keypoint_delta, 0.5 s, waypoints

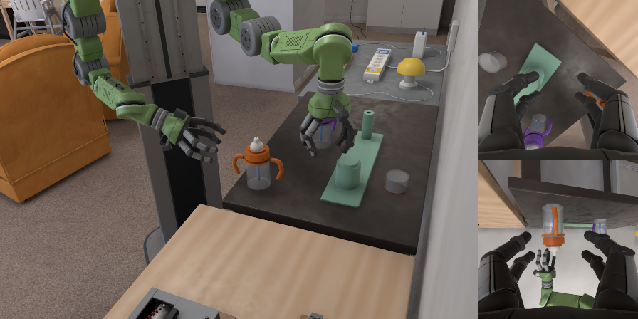R -107 578 1006, 88 45 -15, 17 0 98, 82, tips 19 -49 146, 18 49 146, -18 48 147, -18 -49 146. L 180 535 888, -1 100 1, -99 -1 -17, 59, tips 18 37 147, 18 -38 146, -18 -38 146, -18 37 146. Base. Camera 1516, -4 53 85, 100 7 0

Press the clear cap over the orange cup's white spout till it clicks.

R491487511500499495501499504t500499500i500500500m500500500r500500500 L618530514499500492506499504t500500500i500500500m500500500r500500500 B500500500
